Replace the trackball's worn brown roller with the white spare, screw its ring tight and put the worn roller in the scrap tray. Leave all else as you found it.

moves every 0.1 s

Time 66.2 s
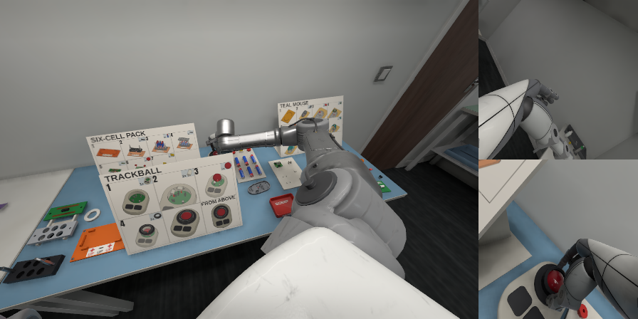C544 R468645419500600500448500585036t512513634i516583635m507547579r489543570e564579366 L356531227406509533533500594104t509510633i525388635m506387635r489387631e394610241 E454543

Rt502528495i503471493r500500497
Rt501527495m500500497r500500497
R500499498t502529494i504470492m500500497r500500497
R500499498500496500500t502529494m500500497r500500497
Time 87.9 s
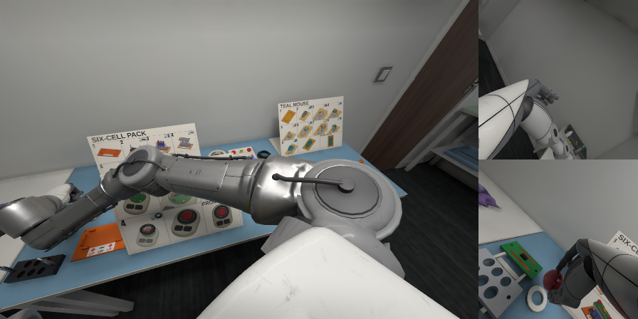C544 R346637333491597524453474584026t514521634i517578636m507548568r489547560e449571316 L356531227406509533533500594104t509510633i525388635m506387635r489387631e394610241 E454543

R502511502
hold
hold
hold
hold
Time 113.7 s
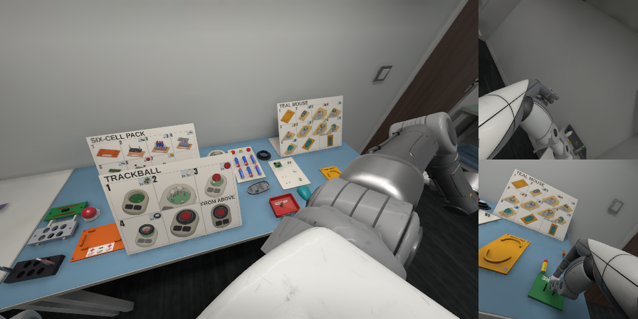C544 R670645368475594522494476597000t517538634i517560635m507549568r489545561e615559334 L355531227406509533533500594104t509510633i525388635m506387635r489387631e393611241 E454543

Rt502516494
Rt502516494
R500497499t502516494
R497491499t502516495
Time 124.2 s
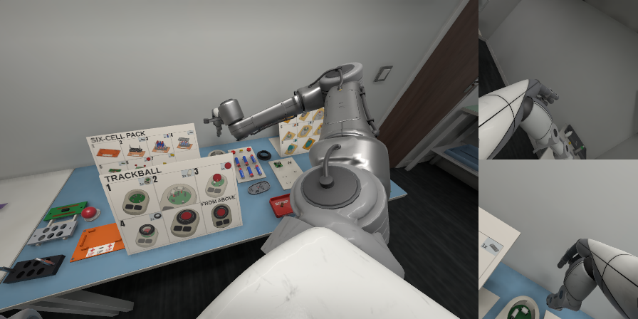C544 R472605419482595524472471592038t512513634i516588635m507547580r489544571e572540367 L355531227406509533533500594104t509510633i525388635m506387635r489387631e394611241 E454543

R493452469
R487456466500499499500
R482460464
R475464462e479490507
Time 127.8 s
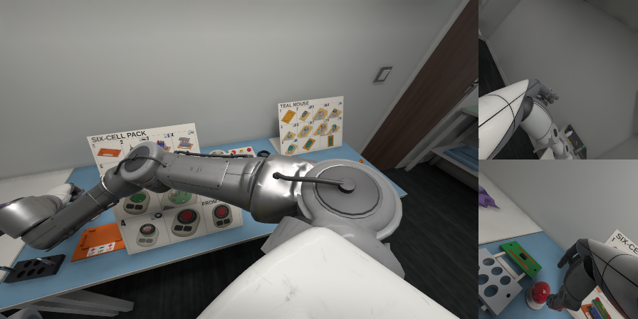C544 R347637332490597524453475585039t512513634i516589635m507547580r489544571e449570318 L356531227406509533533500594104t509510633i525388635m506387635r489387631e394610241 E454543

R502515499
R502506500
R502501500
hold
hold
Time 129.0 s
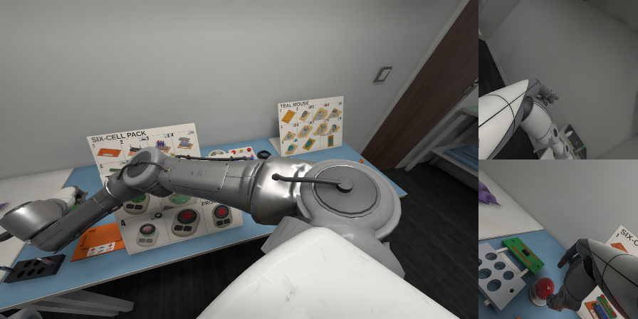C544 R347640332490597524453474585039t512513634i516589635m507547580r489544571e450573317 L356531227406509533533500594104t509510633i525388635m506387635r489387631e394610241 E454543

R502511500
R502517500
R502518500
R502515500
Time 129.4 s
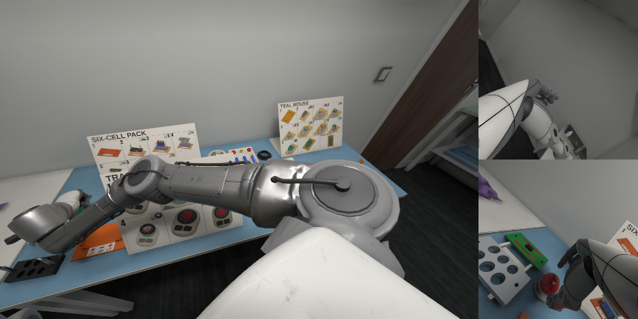C544 R347646332490597524453475585039t512513634i516589635m507547580r489544571e450578313 L356531227406509533533500594104t509510633i525388635m506387635r489387631e394610241 E454543

R502510499
R503504500
hold
R502499500
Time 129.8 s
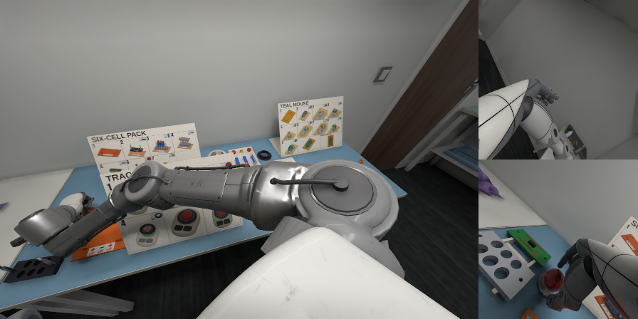C544 R347649332490597524453474585039t512513634i516589635m507547580r489544571e450580312 L356531227406509533533500594104t509510633i525388635m506387635r489387631e394610241 E454543

hold
hold
R502498500t500502500i500498500
Rt501505500i500495500
hold
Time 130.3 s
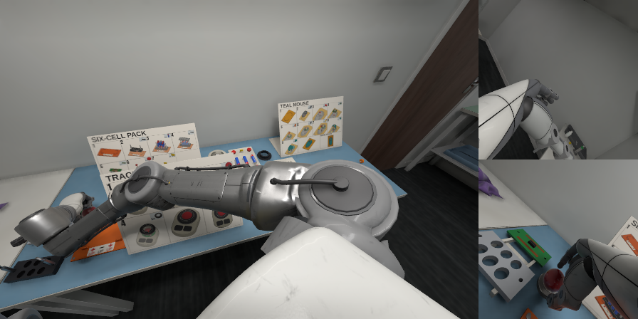C544 R347649332490597524453474585036t513515634i516586635m507547580r489544571e450580312 L356531227406509533533500594104t509510633i525388635m506387635r489387631e394610241 E454543

Ri500495500
Ri500495500
Rt500501500i500495500
Rt501502500i500496500
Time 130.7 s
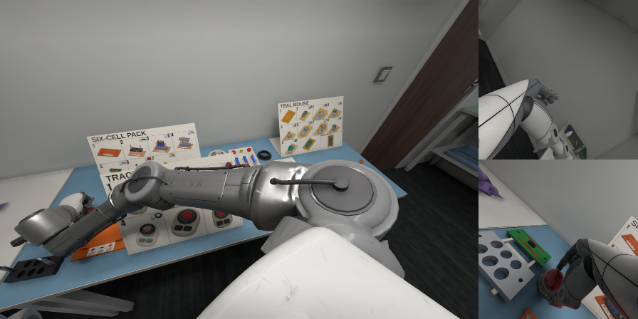C544 R347649332490597524453474585029t513519634i516580635m507547580r489544571e450580312 L356531227406509533533500594104t509510633i525388635m506387635r489387631e394610241 E454543

Rt501503500i500501500
Rt501504500i500501500
Rt501504500
Rt500499500i500499500
Rt500505499i500494499m500500499r500500499
Rt501510498i501488498m500500496r500500497
Rt501514498i502486498
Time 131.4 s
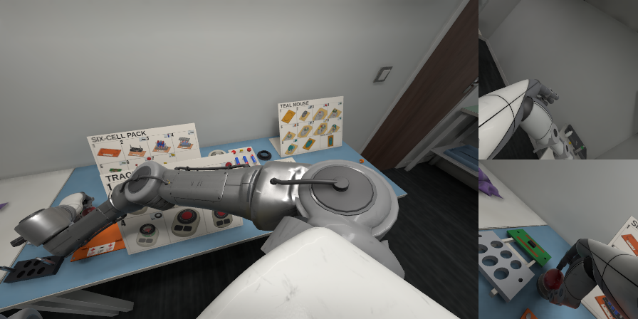C544 R347649332490597524453474585025t514522634i516580635m507547577r489544569e450580312 L356531227406509533533500594104t509510633i525388635m506387635r489387631e394610241 E454543

R502498500t500513498i501487498m500500497r500500497
R502492500t501514498i501486498m500500497r500500497
R502485500t501514497i501486497m500500497r500500497
R502478500t501514497m500500497r500500497e498485508
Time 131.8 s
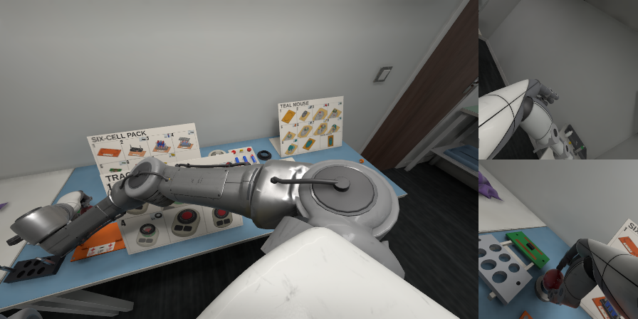C544 R347646332490597524453474585025t514522634i516579635m507547573r489544565e450578313 L356531227406509533533500594104t509510633i525388635m506387635r489387631e395610241 E454543

R503476500t501514497m500500497r500501497
R502479500t501514497m500500497r500501497
R502485500t501514497m500500497r500501497
R502492499t501514497m500501497r500501498
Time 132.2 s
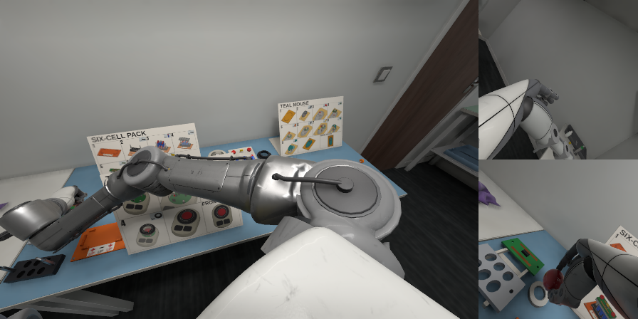C544 R347639332490597524453474585025t514522634i516578635m507547569r489545561e450573317 L356531227406509533533500594104t509510633i525388635m506387635r489387631e394610241 E454543

R502496500t501515497
Rt501515498r500502499
Rt501515498
R502497500t501515497
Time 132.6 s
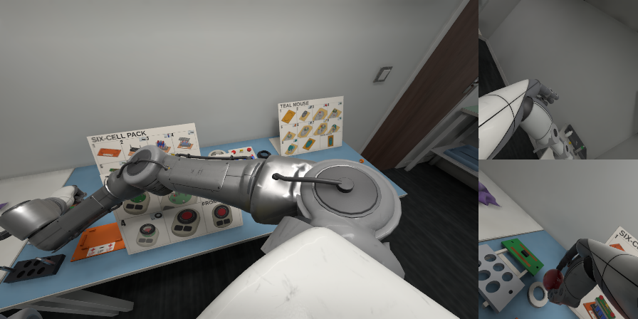C544 R347638332490597524453474585025t514522634i516578635m507548568r489547560e450572317 L356531227406509533533500594104t509510633i525388635m506387635r489387631e394610241 E454543

R501490501t501515497
R500481503t501515497
R500468506501499498500t500514497
R501458510502498497500t500514497e499474509
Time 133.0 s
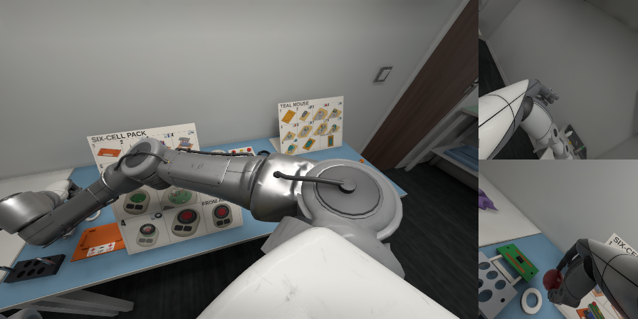C544 R347630334491597525452474584025t514522634i516579635m507548568r489547560e450568319 L356531227406509533533500594104t509510633i525388635m506387635r489387631e395610241 E454543

R504450515502497496500t500514497e501467515
R509449519502496495500t500515497e507465521
R515449521502494494500t500515497e512467527
R521451522502493494500t500515497e517466531 Le501501499
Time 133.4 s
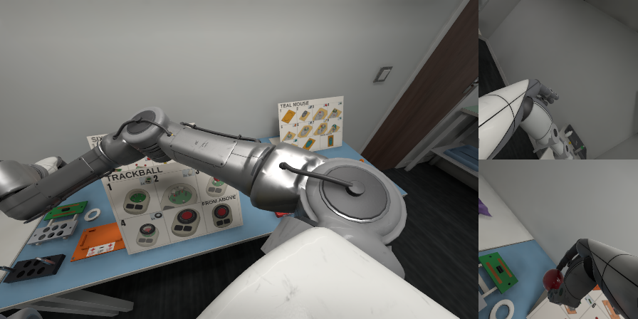C544 R351609342496596527445475579025t514522634i516579635m507548568r489547560e453554329 L356531227406509533533500594104t509510633i525388635m506387635r489387631e394610241 E454543

R528456524501493494500t500515497e524467536
R535460524501492495500t500515497e530470539
R541466523500491495500t500515497e537474541
R545471522500490495500t500515497e542475540
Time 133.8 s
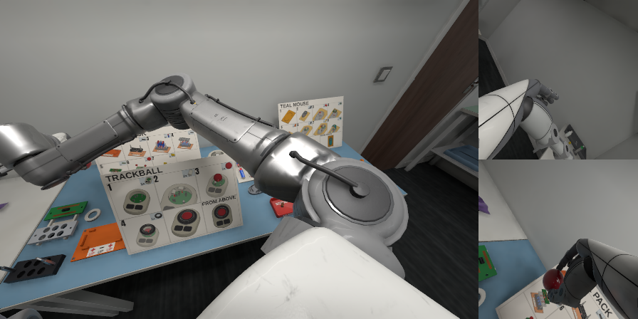C544 R365594351499596529434478572025t514522634i516579635m507548568r489547560e465541345 L356531227406509533534500594104t509510633i525388635m506387635r489387631e394610241 E454543

R549476521500490495500t500515497e544479537
R551480519499490496500t500515497e548482535
R552484518499491496500t500515497e551485532
R554486519499491496500t500515497e554487529
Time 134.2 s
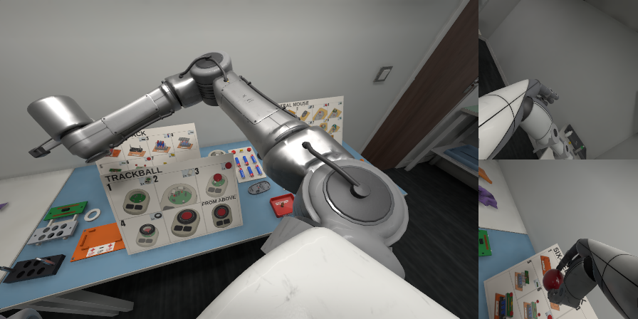C544 R385586359499596529424481562025t514522634i516579635m507548568r489547560e485532360 L356531227406509533534500594104t509510633i525388635m506387635r489387631e394610241 E454543

R554489518499490497500t500515497e557490526
R555491517498490497500t500515497e559490522
R555494517498490497500t500515497
R555495517499490497500t500515497
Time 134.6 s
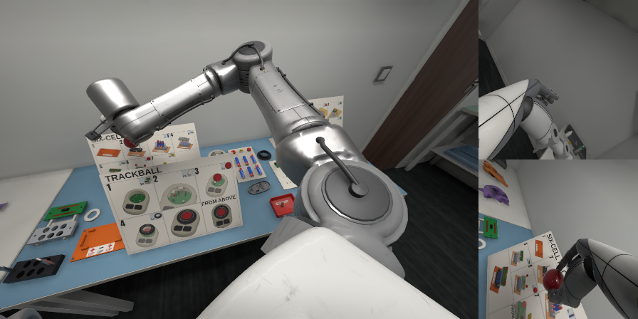C544 R406583366498596528415484550025t514522634i516579635m507548568r489547560e510528370 L356531227406509533534500594104t509510633i525388635m506387635r489387631e394610241 E454543

R555498516499490497500t500515497
R556499516499491497500t500515497e564495506
R556502516499491497500t500515497e563495501
R556503516499491498500t500515497e564497497
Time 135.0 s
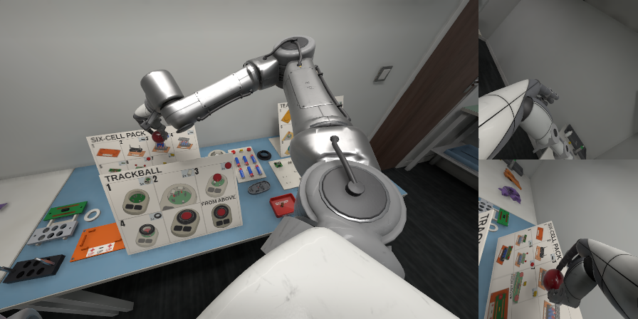C544 R429583373497596528409486538025t514522634i516579635m507548568r489547560e536526372 L356531227406509533534500594104t509510633i525388635m506387635r489387631e394610241 E454543

R555505516499491498500t500515497e562498493
R554507517499491498500t500515497e559499489
R553511517499491497500t500515497e556499486
R552513518500491498500t500515497e552497482
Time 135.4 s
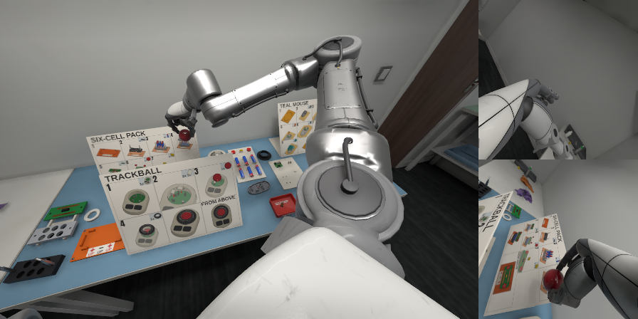C544 R450587380496596527404489526025t514522634i516579635m507548568r489547560e561526368 L356531227406509533534500594104t509510633i525388635m506387635r489387631e394611241 E454543

R551516518500492498500t500515497
R549519519501492498500t500515497
R546523520501493497500t500515497
R543527523501493497500t500515497
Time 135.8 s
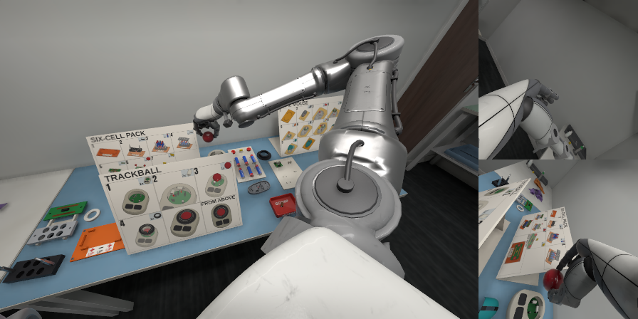C544 R470595389496596528401492515025t514522634i516579635m507548568r489547560e580525360 L355531227406509533533500594104t509510633i525388635m506387635r489387631e393610241 E454543

R538530526502493497500t500515497
R532533528502493497500t500515497
R523535531503493497500t500515497
R514537534503494497500t500515497
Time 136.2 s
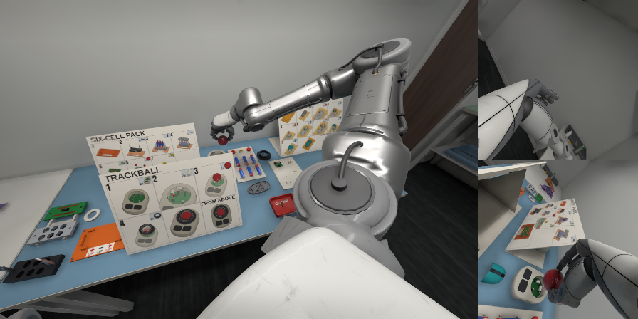C544 R481610402497595531400495504025t514522634i516579635m507548568r489547560e585527358 L355531227406509533533500594104t509510633i525388635m506387635r489387631e393610241 E454543

R503539535503494497500t500515497
R494538535503494497500t500515497
R484537530503495497500t500515497e461516523
R477534523503496498500t500515497
